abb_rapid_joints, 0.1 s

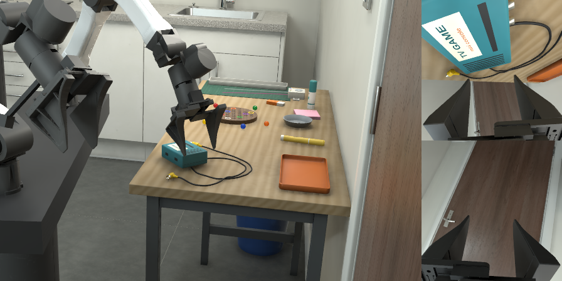R joints -30 -55 142 41 96 -11, 227 -427 201, 62 -49 -61, 46 86 -21, 75. L joints 40 32 98 14 80 -25, 437 -29 56, 34 -51 -79, 90 41 12, 75. Camera 405 -1341 531, 4 94 -33, 100 -3 5
T_ROB_R: MoveAbsJ [-30.1,-55.4,142.1,41.3,96.1,-10.8], vmax, fine, tool0;
T_ROB_R: g_MoveTo 75.0;
T_ROB_L: MoveAbsJ [39.6,31.6,97.6,14.2,79.7,-24.7], vmax, fine, tool0;
T_ROB_L: g_MoveTo 75.0;

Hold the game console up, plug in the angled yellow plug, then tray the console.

T_ROB_L: MoveAbsJ [40.1,33.1,99.7,10.5,80.0,-24.3], vmax, fine, tool0;
